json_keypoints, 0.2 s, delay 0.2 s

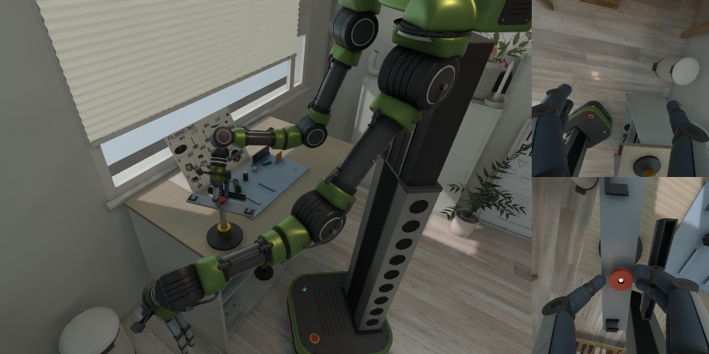R 547 -53 1011, 0 0 -100, -25 -97 0, 40, tips 0 -29 145, 12 28 146, -12 28 147. L 671 437 1020, 9 3 -100, 79 -61 6, 126, tips 0 75 145, 12 -74 147, -12 -74 147. Base. Camera 465 862 1803, -7 -79 -60, -100 9 1
{"right": {"points": [547.2, -53.4, 1131.1, 554.2, -24.4, 1011.0, 539.2, -82.3, 1011.1], "thumb": [0.0, -28.8, 145.3], "index": [11.5, 27.7, 146.1], "middle": [-11.5, 28.5, 146.8]}, "left": {"points": [659.7, 433.5, 1139.1, 729.0, 393.0, 1023.8, 613.1, 481.6, 1015.6], "thumb": [0.0, 75.2, 145.4], "index": [11.5, -74.1, 146.5], "middle": [-11.5, -74.1, 146.5]}, "base": [0.0, 0.0, 0.000]}

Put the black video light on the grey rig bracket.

{"right": {"points": [545.8, -58.1, 1159.3, 554.1, -29.4, 1039.3, 538.0, -87.2, 1039.3], "thumb": [0.0, -28.1, 145.2], "index": [11.5, 27.8, 146.0], "middle": [-11.5, 28.3, 146.9]}, "left": {"points": [659.7, 433.5, 1139.0, 729.1, 393.0, 1023.7, 613.2, 481.7, 1015.5]}}
